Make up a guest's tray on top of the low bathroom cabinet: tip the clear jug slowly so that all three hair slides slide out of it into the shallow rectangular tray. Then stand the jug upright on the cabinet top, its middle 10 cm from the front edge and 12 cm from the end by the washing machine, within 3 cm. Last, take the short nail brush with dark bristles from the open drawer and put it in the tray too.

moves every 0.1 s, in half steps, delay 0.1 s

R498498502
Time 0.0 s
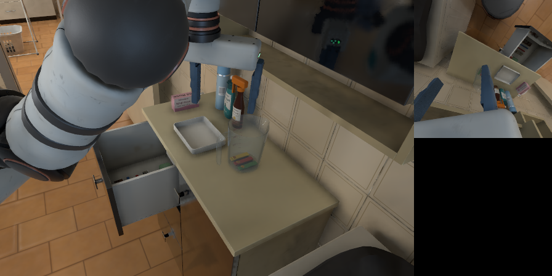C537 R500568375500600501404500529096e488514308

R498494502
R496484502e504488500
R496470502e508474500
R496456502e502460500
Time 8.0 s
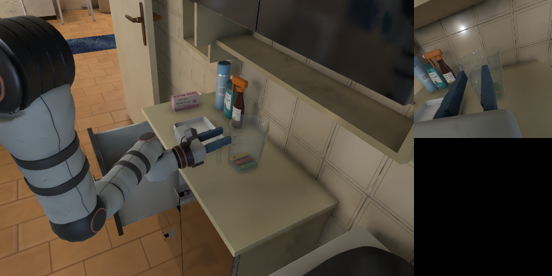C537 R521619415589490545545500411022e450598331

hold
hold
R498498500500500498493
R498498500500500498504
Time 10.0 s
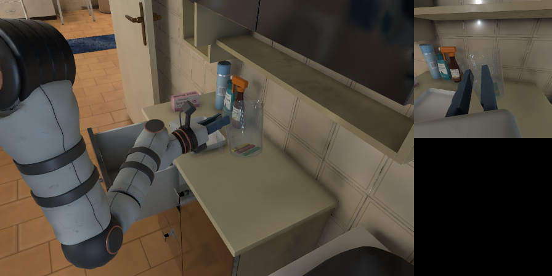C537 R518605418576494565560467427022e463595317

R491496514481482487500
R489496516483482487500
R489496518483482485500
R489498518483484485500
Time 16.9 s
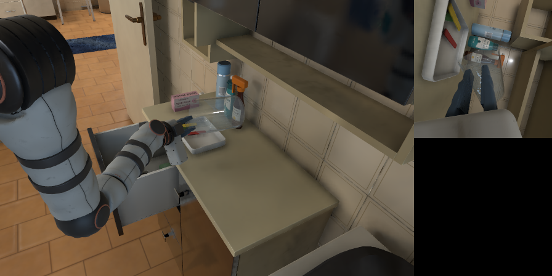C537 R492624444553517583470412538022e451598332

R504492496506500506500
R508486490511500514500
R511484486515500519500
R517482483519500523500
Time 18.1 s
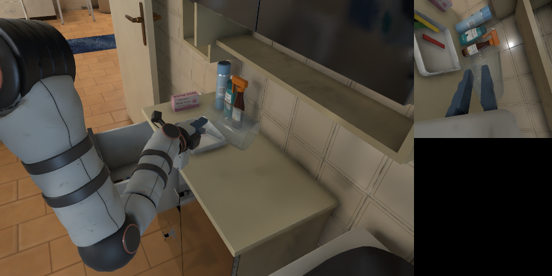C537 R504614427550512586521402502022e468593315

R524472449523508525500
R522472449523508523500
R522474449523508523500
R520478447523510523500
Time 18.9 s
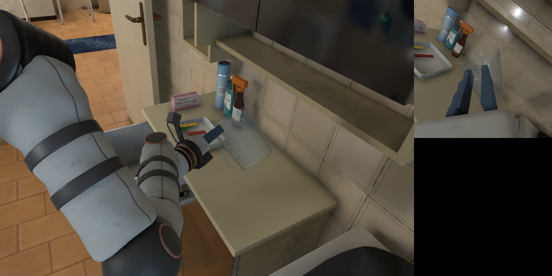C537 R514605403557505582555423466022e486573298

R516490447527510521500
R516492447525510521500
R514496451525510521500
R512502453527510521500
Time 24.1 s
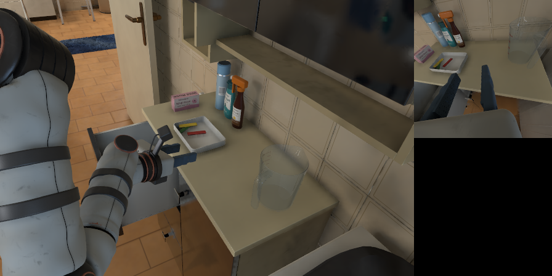C537 R496617397568535564572485432050e462585295

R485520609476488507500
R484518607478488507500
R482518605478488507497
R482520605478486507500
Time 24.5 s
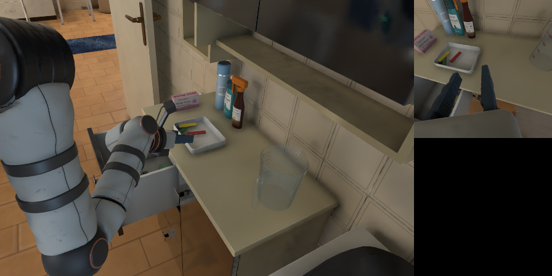C537 R493621420561549562578477442047e455596318

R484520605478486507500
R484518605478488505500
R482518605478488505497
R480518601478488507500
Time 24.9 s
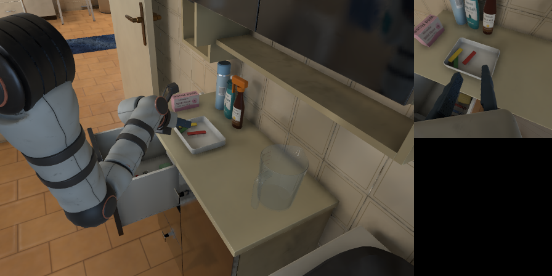C537 R490625440555560559583472452044e453598337

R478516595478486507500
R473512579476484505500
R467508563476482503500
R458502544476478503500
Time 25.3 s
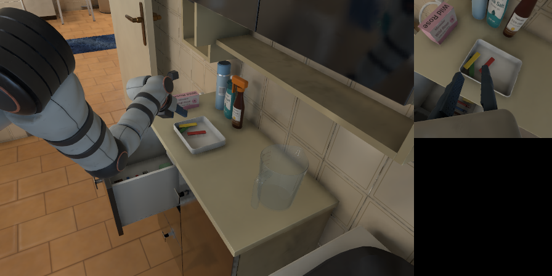C537 R485629459547571553588467466044e454592361

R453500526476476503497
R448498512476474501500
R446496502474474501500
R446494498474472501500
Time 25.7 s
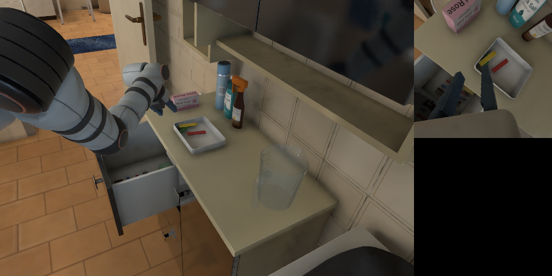C537 R475629465536581546593464490041e452586371

R446494500476472499500
R446496498476474499500
R446494498474474499500
R448494498476474499500
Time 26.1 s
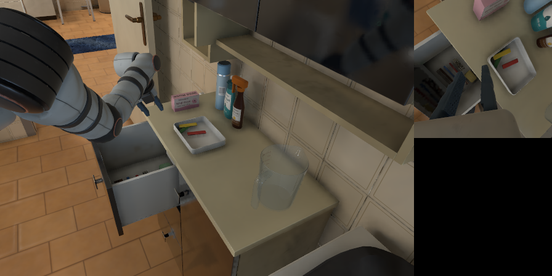C537 R463628465528589536592464517041e449582376

R450494498478474501497
R458494498480478501500
R466496497484484501500
R476496497490490500500
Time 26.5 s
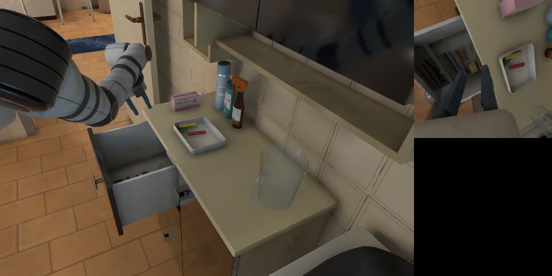C537 R453627465522594525586469540038e446575383

R484496499494494500500
hold
R498500498498498500500
hold
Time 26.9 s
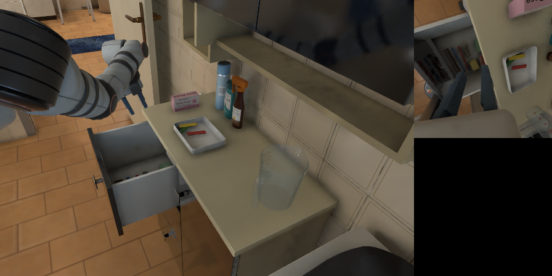C537 R451626465521595523585471544038e445573384

hold
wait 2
R498498496
R498498494
R498498496
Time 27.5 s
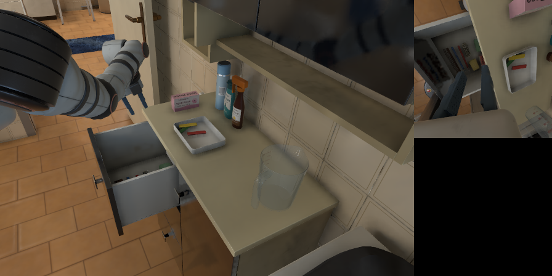C537 R451626465521595523585471544038e446573384

hold
hold
R508500494504502498500
R517502485506504496500
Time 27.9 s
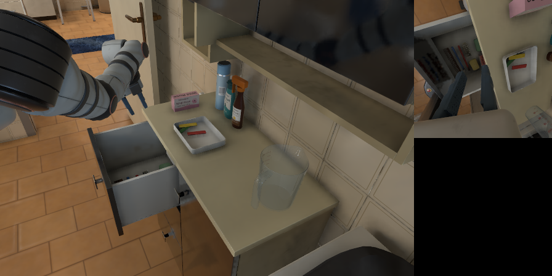C537 R451626464521595523585470544038e445573384

R533502475510508494500
R549502466516510491503
R564504453519514487500
R578506445523518483504
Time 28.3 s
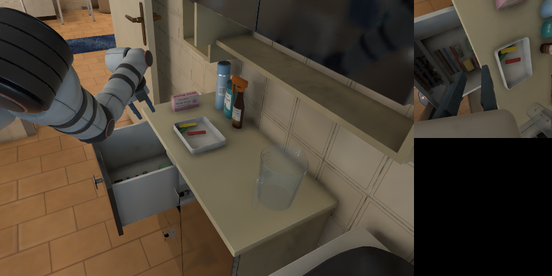C537 R460627458528591530586462536038e445582376

R586506438525518483500
R587506436527518483500
R588506438527520481500
R588504438527520481504
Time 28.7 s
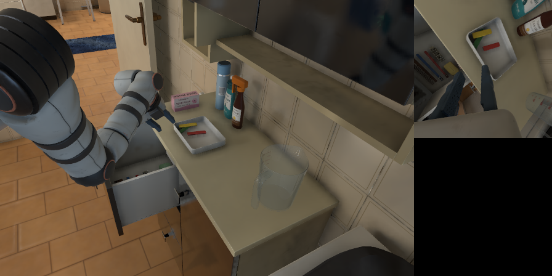C537 R479629445543580542583447515042e448594357

R579500437527520485500
R567496437529518487500
R555490436530518489500
R543484434532516493505
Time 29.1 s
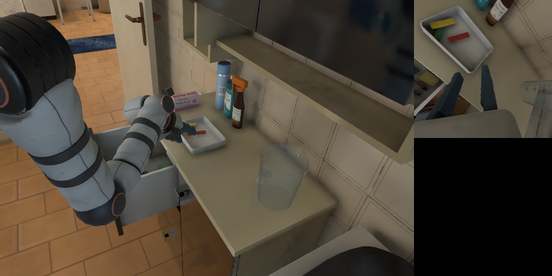C537 R496628430558564551578438490046e457597338

R531480435532516497500
R521478435534516499500
R517476435534514501500
R517474435534514501505
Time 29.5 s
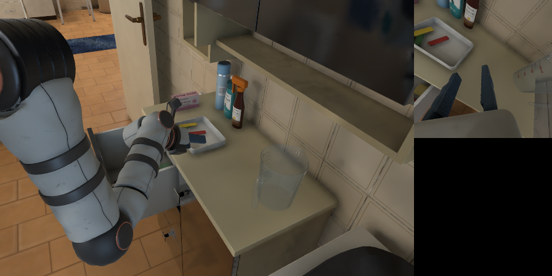C537 R503624416565549558574442465051e465595319

R517474435534516501500
R517474435534516501503
R519474435534516499500
R519474433534516499500
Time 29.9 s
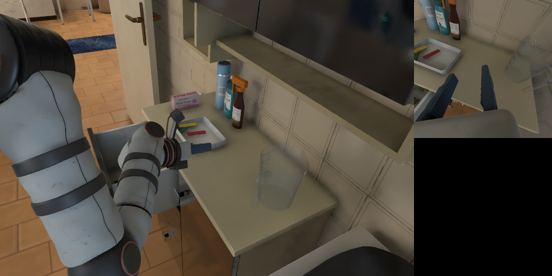C537 R507617399572532562569458441059e473584299

R519474433534516499500
R521474431536516498506
R523476433534516499500
R525480433532514499504
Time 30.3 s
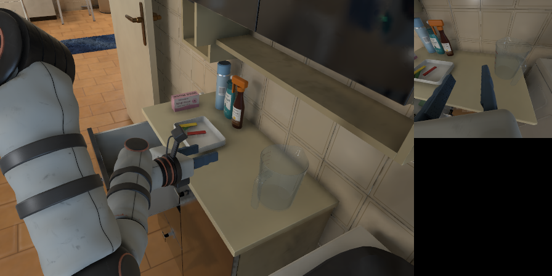C537 R511612386577518561563474427065e475576291

R535492436532510497500
R546506440530504495506
R554518444526498493500
R560528449524494493504
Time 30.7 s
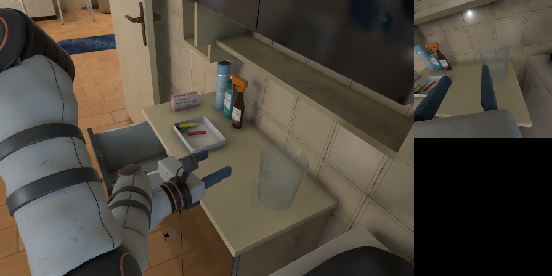C537 R521612371579501562561493421075e478567285

R556530458520492493500
R547528466514494493500
R533520477508496494500
R519514487506498496500
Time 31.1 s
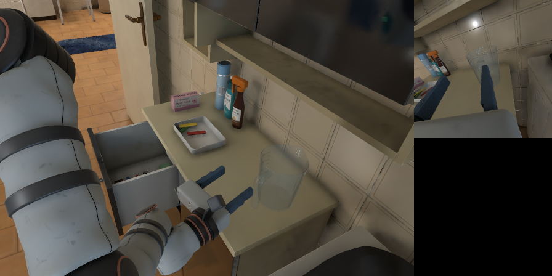C537 R530617364575491566566500425079e476569286

R510506494
hold
hold
hold
hold
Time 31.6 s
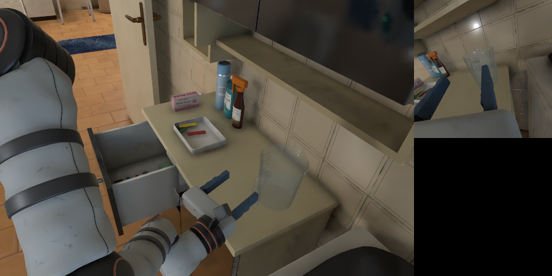C537 R532618362574489566567500425079e475571286

hold
R500502506
hold
hold
hold
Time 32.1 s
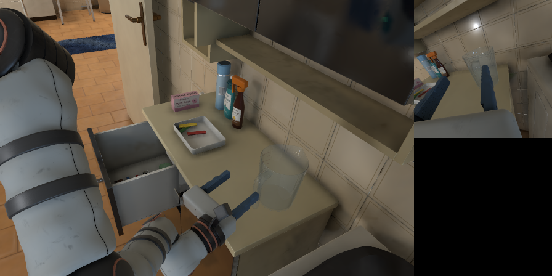C537 R532619363574489566566500425079e475571287

R506500512500500500493
R517502521500500500475
R527504535
R536504545498500500465
R534502543
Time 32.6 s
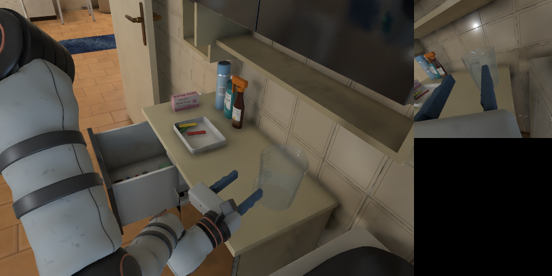C537 R536619367574489566566500425054e477574290

R525500535498500500496
R517498525
R509498516
R502498508
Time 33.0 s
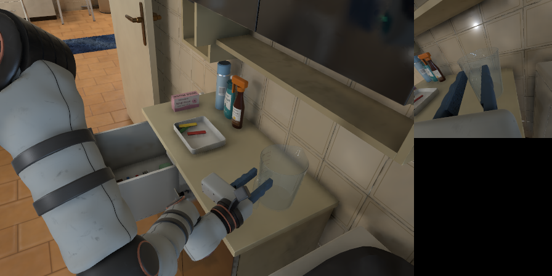C537 R543620375574489566566499425036e479577295

hold
hold
R498500500500500500481
R498498502
hold
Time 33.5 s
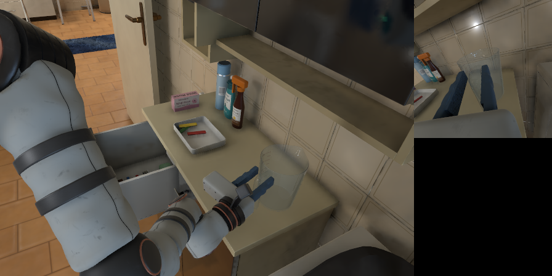C537 R543619375574489566566500425036e480577296

R498500502
hold
hold
R498500502500500500493
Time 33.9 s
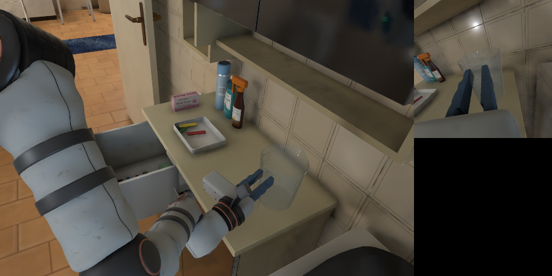C537 R543619376574489566566499425022e480577296

R498500502500500500504
hold
hold
hold
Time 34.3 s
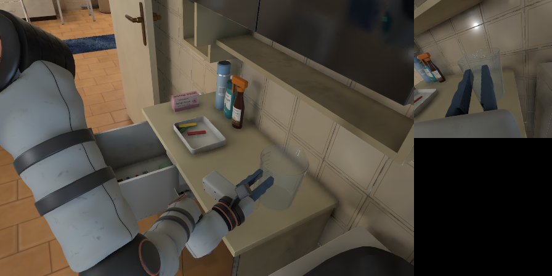C537 R543619376574489566566499425022e480577296

hold
R496496500
R490490500
R476482501
R460480500502498500500
R444482498
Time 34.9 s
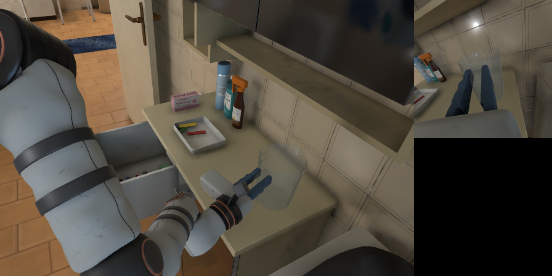C537 R541618375574490566566499425022e481575294

R434488497502498500500
R436498497500496500500
R444506498
R458512500502498498500
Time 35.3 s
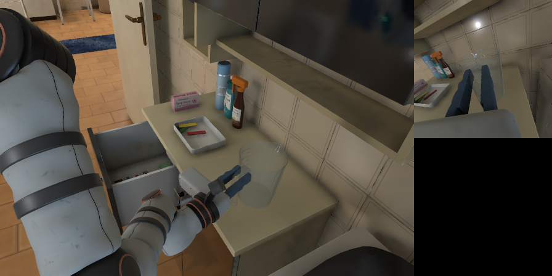C537 R526616374573491568568500427022e471575288

R472514501
R484512501
R492510500500500500520
R496506502
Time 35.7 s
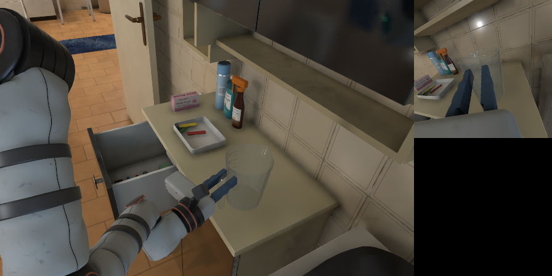C537 R521618374573490568568500427022e464578288

hold
hold
hold
hold
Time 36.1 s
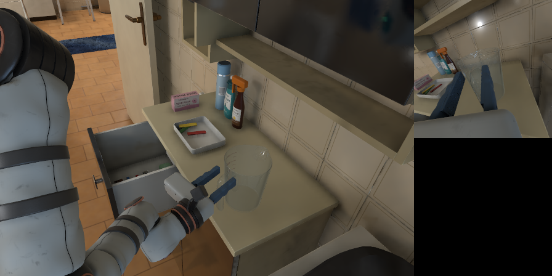C537 R521619374573490568568501427042e463579289

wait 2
R494500494500500500505
R487498485500500500516
R473490469
R462486456500500500504
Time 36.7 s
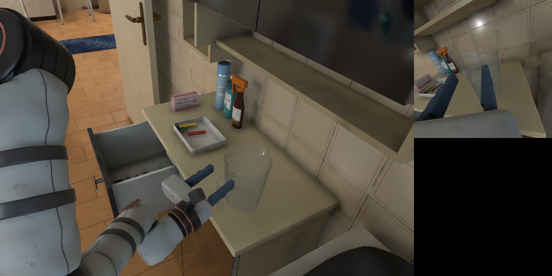C537 R518618370573490568568501427058e461577286

R462486460
R471488473500500498500
R486494489
R496500498
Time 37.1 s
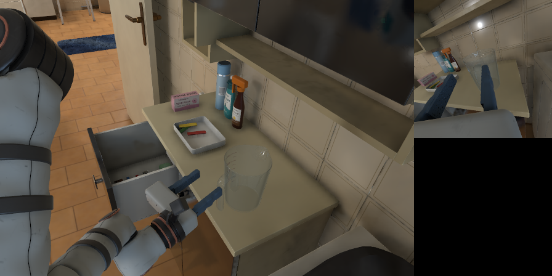C537 R512616363573490568568501427062e457573281

hold
hold
R494498504496500502500
R486496507492502504497
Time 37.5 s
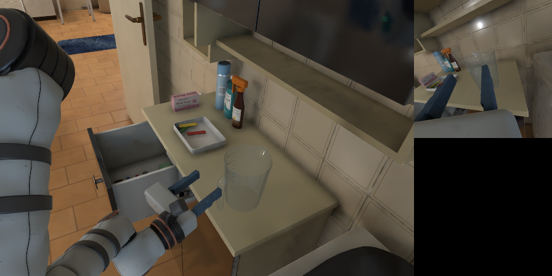C537 R511616363573491568568500427062e456572281

R476496511488502508500
R469496515485502513494
R463496526479502515500
R460496538475502517500
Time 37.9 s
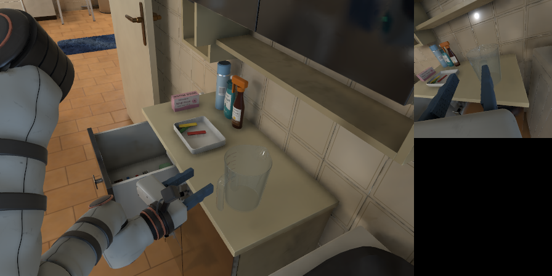C537 R506615365574503567567498426056e456569278

R462500556475498517500
R467506571475496513496
R474510587476494511500
R480512599476490509500
